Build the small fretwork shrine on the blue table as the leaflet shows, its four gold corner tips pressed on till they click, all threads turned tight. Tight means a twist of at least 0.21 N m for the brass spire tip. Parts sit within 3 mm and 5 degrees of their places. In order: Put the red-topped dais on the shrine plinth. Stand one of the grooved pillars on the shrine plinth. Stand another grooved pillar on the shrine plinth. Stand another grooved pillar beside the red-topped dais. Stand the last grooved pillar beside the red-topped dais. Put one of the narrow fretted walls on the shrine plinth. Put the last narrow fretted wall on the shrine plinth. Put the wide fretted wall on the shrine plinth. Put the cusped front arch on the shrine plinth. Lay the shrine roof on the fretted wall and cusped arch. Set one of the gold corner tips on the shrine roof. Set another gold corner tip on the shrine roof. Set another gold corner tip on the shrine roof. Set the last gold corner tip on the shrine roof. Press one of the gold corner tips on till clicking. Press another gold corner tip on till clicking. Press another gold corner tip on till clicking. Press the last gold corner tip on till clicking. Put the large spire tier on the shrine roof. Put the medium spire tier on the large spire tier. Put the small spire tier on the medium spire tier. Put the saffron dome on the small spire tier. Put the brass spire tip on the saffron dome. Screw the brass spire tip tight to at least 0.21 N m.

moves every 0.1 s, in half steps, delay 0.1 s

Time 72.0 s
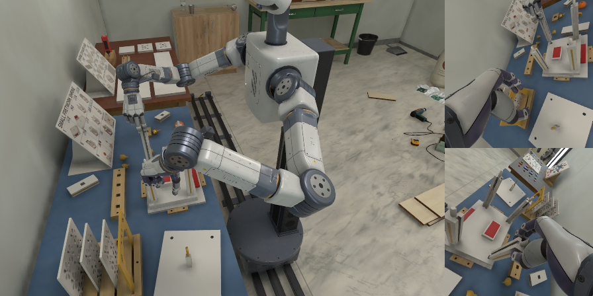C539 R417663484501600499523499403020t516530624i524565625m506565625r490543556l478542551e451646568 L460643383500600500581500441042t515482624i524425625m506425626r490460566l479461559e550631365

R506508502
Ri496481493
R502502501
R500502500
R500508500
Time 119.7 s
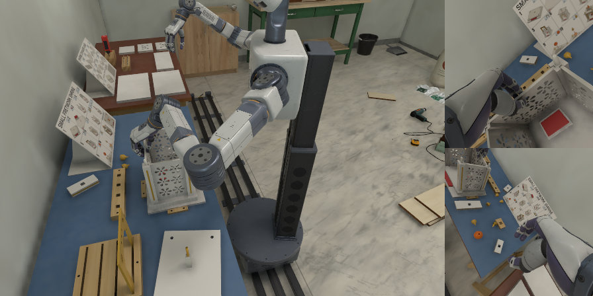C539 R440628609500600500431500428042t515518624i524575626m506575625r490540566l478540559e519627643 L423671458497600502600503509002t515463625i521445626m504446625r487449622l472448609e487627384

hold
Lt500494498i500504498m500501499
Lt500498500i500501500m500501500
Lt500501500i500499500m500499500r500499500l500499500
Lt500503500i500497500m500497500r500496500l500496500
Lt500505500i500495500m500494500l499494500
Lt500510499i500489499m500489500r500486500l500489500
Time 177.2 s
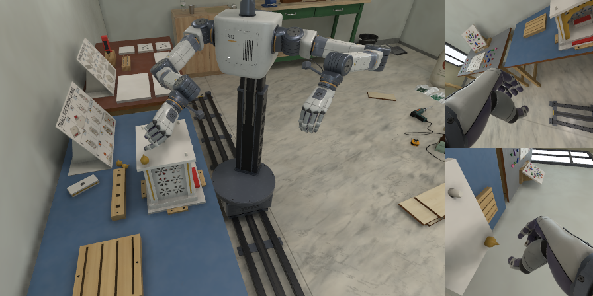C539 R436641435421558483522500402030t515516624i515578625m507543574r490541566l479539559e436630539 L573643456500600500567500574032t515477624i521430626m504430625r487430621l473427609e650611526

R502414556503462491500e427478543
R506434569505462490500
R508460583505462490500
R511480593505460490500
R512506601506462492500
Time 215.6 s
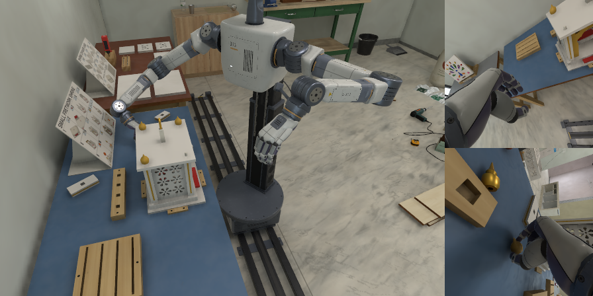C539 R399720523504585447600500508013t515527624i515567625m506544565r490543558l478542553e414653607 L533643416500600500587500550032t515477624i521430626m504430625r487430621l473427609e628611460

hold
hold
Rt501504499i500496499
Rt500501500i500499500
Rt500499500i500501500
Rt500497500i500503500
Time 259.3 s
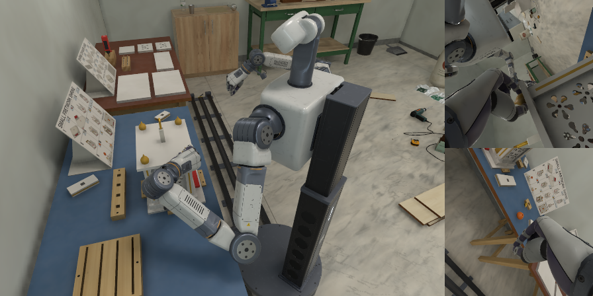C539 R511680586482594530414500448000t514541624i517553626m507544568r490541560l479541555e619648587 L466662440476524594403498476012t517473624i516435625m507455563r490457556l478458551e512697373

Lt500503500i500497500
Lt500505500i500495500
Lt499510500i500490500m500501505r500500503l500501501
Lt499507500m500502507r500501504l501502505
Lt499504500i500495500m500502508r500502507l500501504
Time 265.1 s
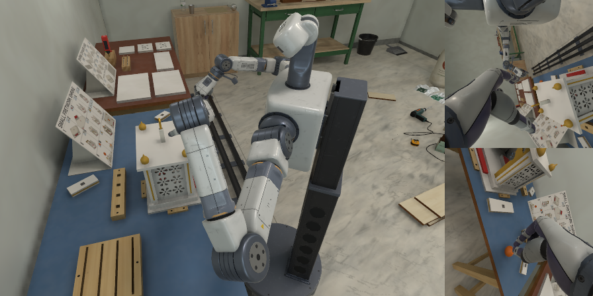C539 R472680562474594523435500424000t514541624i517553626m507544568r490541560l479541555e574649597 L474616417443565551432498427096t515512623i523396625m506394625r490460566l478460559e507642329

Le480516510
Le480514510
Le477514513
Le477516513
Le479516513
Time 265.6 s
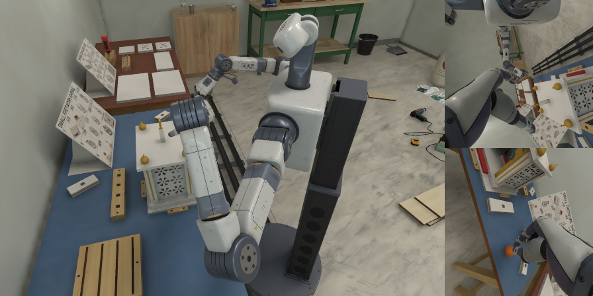C539 R472680562474594523435500424000t514541624i517553626m507544568r490541560l479541555e574649597 L474616417443565551432498427096t515512623i523396625m506394625r490460566l478460559e502645332

Le475518516
Le470518519
Le467520522
Le466520525
Le464520527
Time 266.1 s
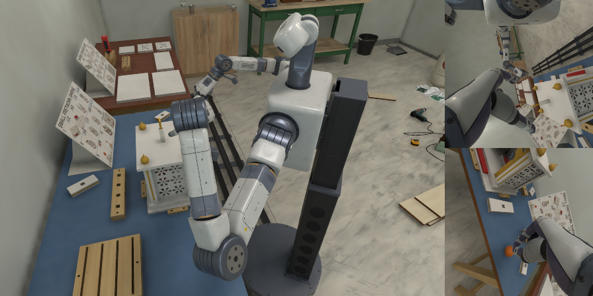C539 R472680562474594523435500424000t514541624i517553626m507544568r490541560l479541555e574649597 L474616417443565551432498427096t515512623i523396625m506394625r490460566l478460559e495650336

Le461522530
Le456522536
Le450522544
Le450520548
Le449518553
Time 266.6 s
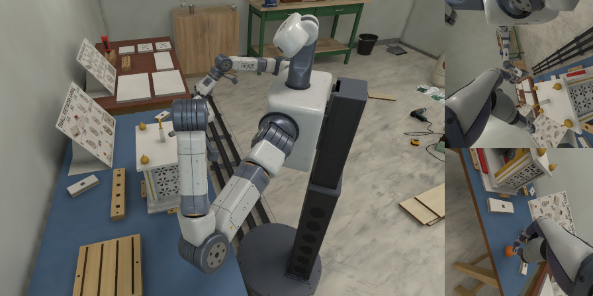C539 R472680562474594523435500424000t514541624i517553626m507544568r490541560l479541555e574649597 L474616417443564551432498427096t515512623i523396625m506394625r490460566l478460559e485655345

Le448516557
Le462510542
hold
hold
hold
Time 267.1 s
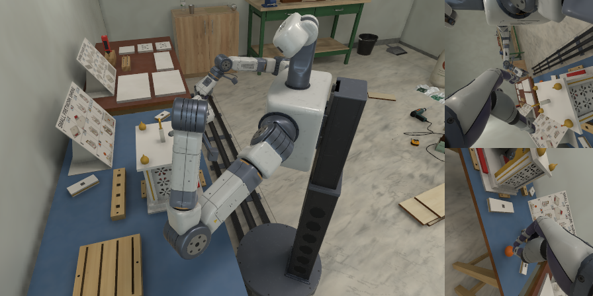C539 R472680562474594523435500424000t514541624i517553626m507544568r490541560l479541555e574649597 L474616418443565551432498427096t515512623i523396625m506394625r490460566l478460559e475659356

L489508505494496495500t500491501i500510501m500509500e513494481
L472516512490492488500t500489501i500512501m500512500e529486462
L456526519484486482500t500486501i500511500m500512500e545466441
L446532522481484477500t500488500i500509499m500512500e541450442
L439538526479480473500t500488500i500510500m500512500e527442457
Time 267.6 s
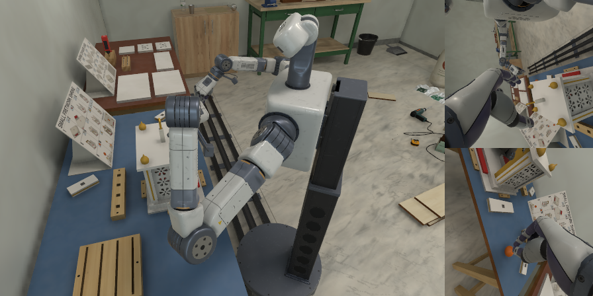C539 R472680562474594523435500424000t514541624i517553626m507544568r490541560l479541555e574649597 L469619419446572544435499424080t515501624i523407626m506405625r490460566l478460559e480655349

L435540527481480472500t500487500i500512500m500512500
L435540527481480472500t500488500i500512500m500512500
L435538527483480470500t500489500i500512500m500512500
L435538527483480470500t500491500i500512500m500512500
L433538528485480469500t500491500i500512500m500512500
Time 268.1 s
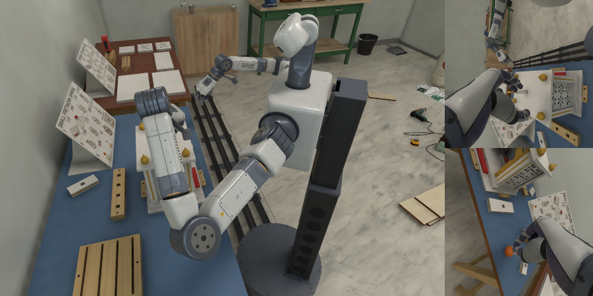C539 R472680562474594523435500424000t514541624i517553626m507544568r490541560l479541555e574649597 L454630425461590522449499414045t515483624i523424625m506423625r490460566l478460559e480643345

L433540528485480469500t500491500i500512500m500512500
L435540526487480469500t500490500i500506500m500505500
L436540525487480470500t500496500i500504500m500505500
L436540525487482470500t500496500e465502546
L446534522491486476500t500499499i500502499m500502499e474492533
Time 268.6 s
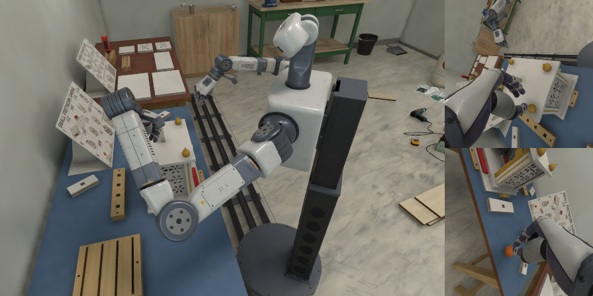C539 R472680562474594523435500424000t514541624i517553626m507544568r490541560l479541555e574649597 L438640431486599505465500406018t515470625i523438626m506437626r490460566l478460559e468646358

L461524516494488481500t501492498i500505499m500504499r500500499l501500499e483492522
L481512506t500497499i500502499m500502499r500499500l501500500
Lt500493498i500503499m500504499r500499499l500500499
L500500500t500491497i499504498m500505498r500500497l500500497
Lt499502501i500497501m500498501r500500501l500501501
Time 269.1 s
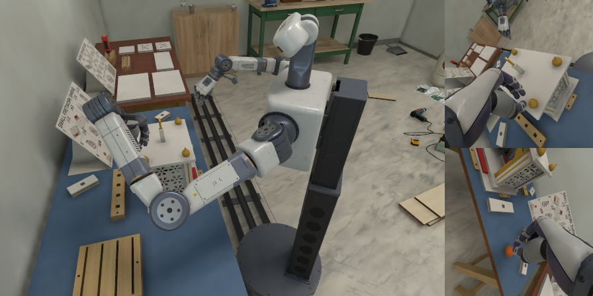C539 R472680562474594523435500424000t514541624i517553626m507544568r490541560l479541555e574649597 L430646433500600500472500404008t516465623i523442624m506441624r490460565l479460559e464645363

L500500500500500500500l500500501
L500508500r500500502l500500502
L500522500t500503501
L499534498
L499540498
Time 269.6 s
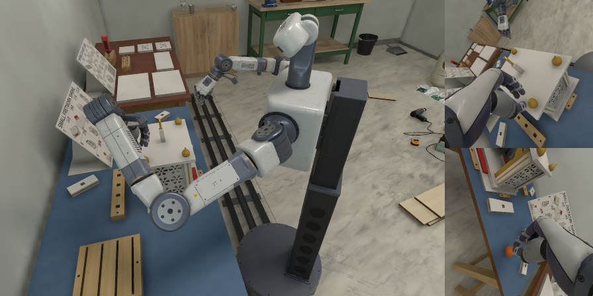C539 R472680562474594523435500424000t514541624i517553626m507544568r490541560l479541555e574649597 L430648434500600500472500404012t515466624i523439625m506439625r490460566l479461559e465646363

L499536498t501497499i500502499m500502499
L500528500t502486496i499507498m500507497r500500498l500500499
L500522500t501495499i500502499m500502499r499500500l501500500
L500520500t501485495i499506498m500506497r500500498l500500499
L500520500t502478490i498511496m499510495r500500497l501500497
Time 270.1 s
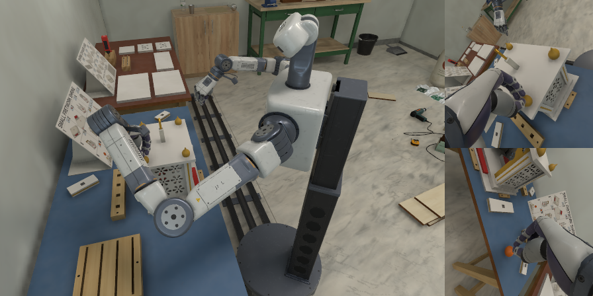C539 R472680562474594523435500424000t514541624i517553626m507544568r490541560l479541555e574649597 L430656433500600500472500404000t516458622i523444624m506444623r490460565l479461559e467649360

L500520500
L500522500t501485493i499507497m500508497r500500497
Lt501491496i500505498m500500501r500500497l500500498
L496522501t500497499i500503499m501496502l500500498
L496522501t500503501i500500501m500493503r500499498l500499498
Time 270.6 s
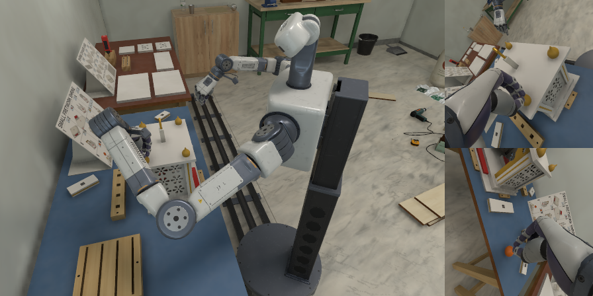C539 R472680562473594523435500424000t514541624i517553626m507544568r490541560l479541555e574649597 L430657433499600501473501404000t516456621i523443624m506450621r490460561l479461556e468649360

Lt500503501r500499500l500499500
hold
L498518501r500500501l500500501
L498506501t500501501i500500499m501493504r500500502l500500501
L498488501t499504502i500499500m501492505l501501503
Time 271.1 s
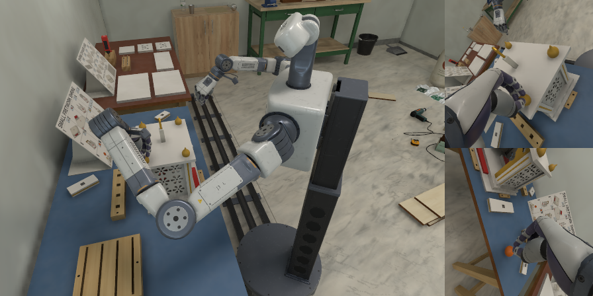C539 R472680562473594523435500424000t514541624i517553626m507544568r490541560l479541555e574649597 L430657433499600501473501404000t516460622i523442625m505449620r490459560l478460555e468650360

L507464504t499507502i500498500m501491505r500500502l501502503
L521440506m500494503r500500502l500501504
L554446513r500500502l500500502
L588472522t500502500m500499500r500500502
L610494526r500500502l500500501
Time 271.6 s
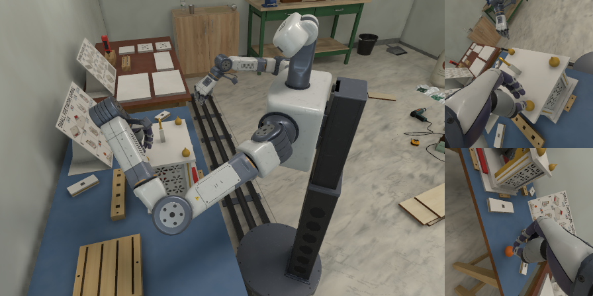C539 R472680562474594523435500424000t514541624i517553626m507544568r490541560l479541555e574649597 L435648435500600500472500404011t515466624i523440625m506440625r490459563l479461559e466647361

L614502527e521494471
L608510527
L595520524r500500501
L563528517
L529532508t500498500i501502500m500502500
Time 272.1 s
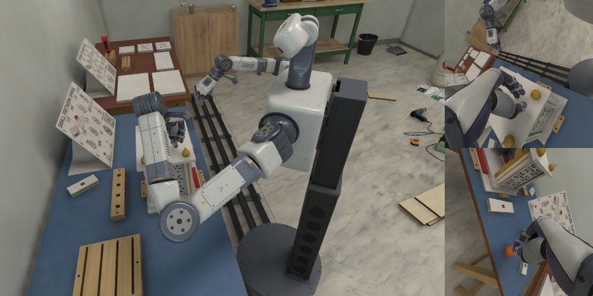C539 R472680562473594523435500424000t514541624i517553626m507544568r490541560l479541555e574649597 L461649441499600499472499404013t515467624i523440625m506439625r490459565l478461560e471646355

L504528501t500495499i500502499m500503499
L500526500t500499500i500501500m500501500
L500520500t501493498i499503499m500503499l501500499
L500518500t500501501i500499501m500500501l501500500
L500516500t501495499i500502500m500503499
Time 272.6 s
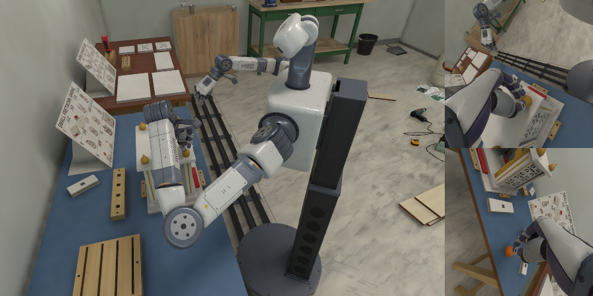C539 R472680562474594523435500424000t514541624i517553626m507544568r490541560l479541555e574649597 L465656442500600500472500404007t515464624i523441625m506442625r491460566l479461560e474648352

L500516500r500500498l500500498
L499516498r499500497
hold
Lr500500498l500499498
hold
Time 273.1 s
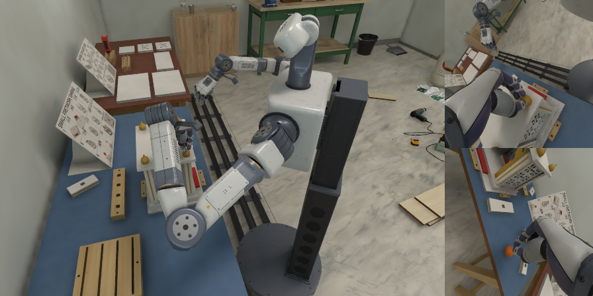C539 R472680562473594523435500424000t514541624i517553626m507544568r490541560l479541555e574649597 L465657443499600501472500404005t516463624i523443625m506442624r490460563l479461557e474648351

hold
L498498499m500502500
L498482501t500499500i500499500m500500501r500500501l500501501
L497458509t499503500i500497500m500499500r500500502l500501502
L495442524t499506501i500496501m500496501l500501503
L487456556r500500502
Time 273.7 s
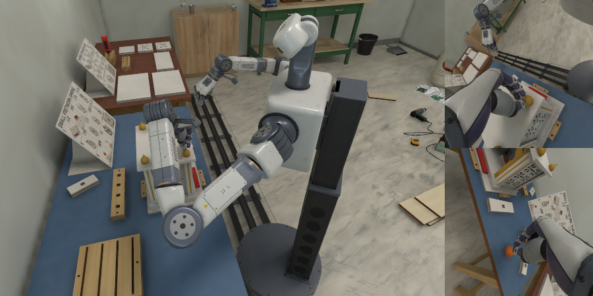C539 R472680562474594523435500424000t514541624i517553626m507544568r490541560l479541555e574649597 L465654443500600500472500404004t516462623i523442625m506443625r490460563l478461557e472648354

L479482585r500500502
L472498602
L470500605
L474500604
L476498603
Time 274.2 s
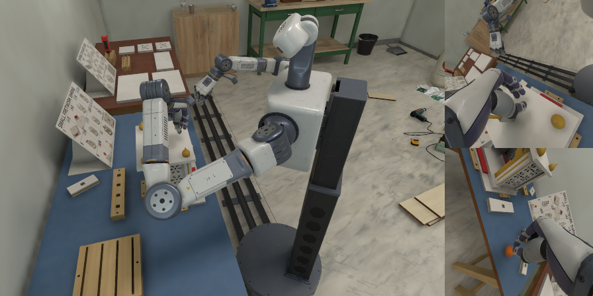C539 R472680562474594523435500424000t514541624i517553626m507544568r490541560l479541555e574649597 L459648463501600499472500404013t515467624i523439626m506439625r490460566l478461559e458648376

L474500604
L474502602
L476512588
L481524570
L489530541
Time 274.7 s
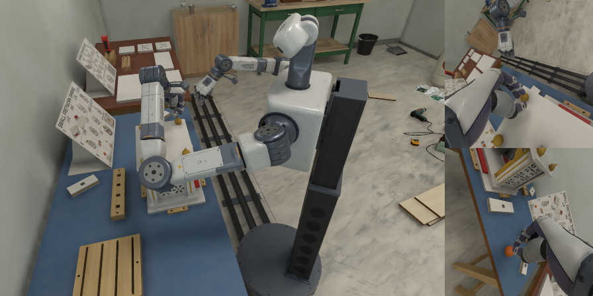C539 R472680562474594523435500424000t514541624i517553626m507544568r490541560l479541555e574649597 L453648488501600499472499404013t515467624i523439626m506439625r490460566l478461559e451647400

L496530514t500496500i500504499m500504500
L498526501t501492498i500505499m500503499r500500499
L499524498t500496500i500504500m500504500r499500500
L500522500t501492498i500504499m500504499r500500499
L500522500t500503501i500499500m500499500r500500501
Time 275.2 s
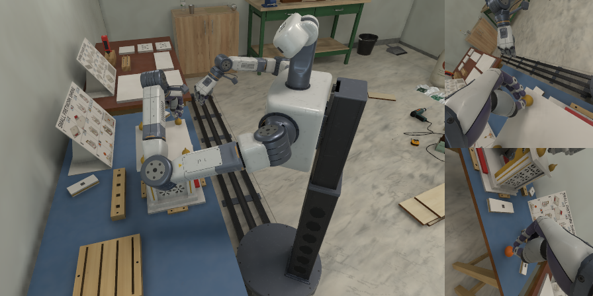C539 R472680562474594523435500424000t514541624i517553626m507544568r490541560l479541555e574649597 L452655493500600500472500404003t516461623i523443625m506443625r490460565l478461559e451650403

L500520500t500502501i500499500m500500501
L499526498t499502501
Lt500498500i500501500m500499501
Lt500494498i500503499m500501500r500500498l501499499
Lr500500497l501500497
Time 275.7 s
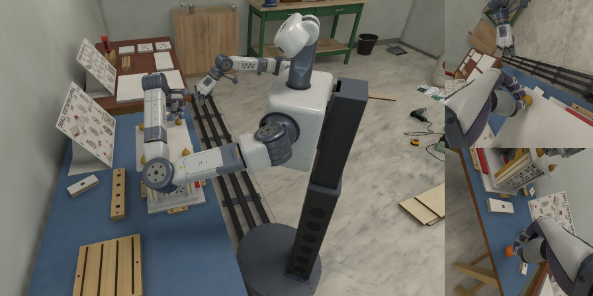C539 R472680562473594523435500424000t514541624i517553626m507544568r490541560l479541555e574649597 L452657493499600501472501404004t515463624i523443625m506445624r490460566l478461559e452651402

Lm500501500
L499522498r500500497l500500497
L499514498t500497499i500501499r500500499l500499500
L499502498t500500501i499500500m500500501r500500501l500500501
L498480499t500503500i500498500m500498500
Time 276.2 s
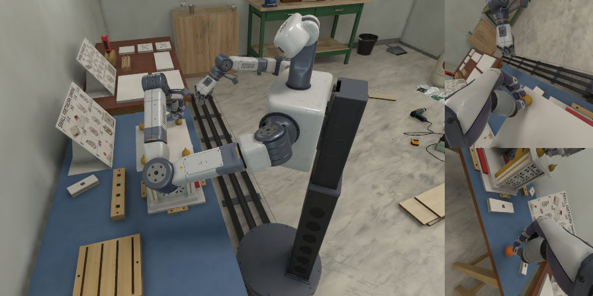C539 R472680562473594523435500424000t514541624i517553626m507544568r490541560l479541555e574649597 L452657493499600501472501404003t515462624i524444625m506444623r490460562l479461556e452651402

L496454499m500498500r500500502l500500501
L477444494t500503500i500497500l500500501
L446460487t500503500i500497500m500498501r500500501l500500502
L419480480m500498501r500500501
L403494476m500498501
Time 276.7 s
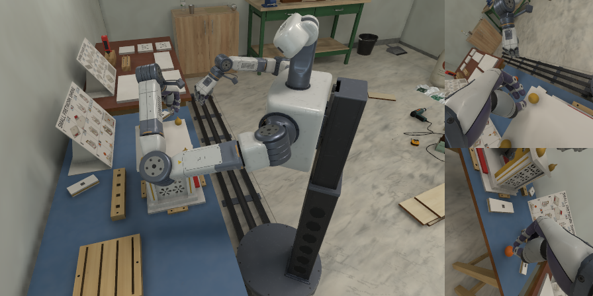C539 R472680562473594523435500424000t514541624i517553626m507544568r490541560l479541555e574649597 L447648492500600500472500404009t515465624i524441625m506441624r490460565l479461558e450646404

L401500475e497478497
L403502476
L412506478
L426518482
L449528488
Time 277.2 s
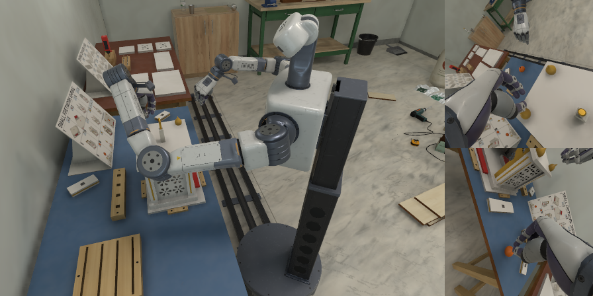C539 R472680562473594523435500424000t514541624i517553626m507544568r490541560l479541555e574649597 L423648486500600500472500404012t515467624i524439625m506440625r490460566l479461559e450641404

L477530494
L495528497t500496501i500503501m500504501
L502524499
L500522500t500498500i500502500m500501500
L500524500t500493498i499504499m500504499
